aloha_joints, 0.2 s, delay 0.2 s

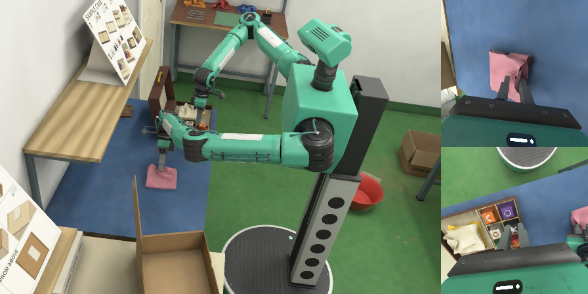R joints 107 55 -125 121 -91 65 -113, 482 -266 917, 0 5 -100, 8 100 5, 16. L joints 76 -6 -105 59 73 -102 69, 608 -18 809, 0 54 -84, 1 -84 -54, 22. Torso joints 647. Base. Camera 417 1350 2007, -3 -79 -61, -99 -6 13
[1.329, -0.111, -1.840, 1.022, 1.271, -1.774, 1.210, 0.20, 1.872, 0.966, -2.173, 2.107, -1.580, 1.138, -1.979, 0.14, 0.647, 0.000, 0.000, 0.000]

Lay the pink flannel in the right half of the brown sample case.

[1.329, -0.118, -1.838, 1.013, 1.271, -1.775, 1.207, 0.20, 1.872, 0.966, -2.173, 2.107, -1.580, 1.138, -1.979, 0.14, 0.647, 0.000, 0.000, 0.000]
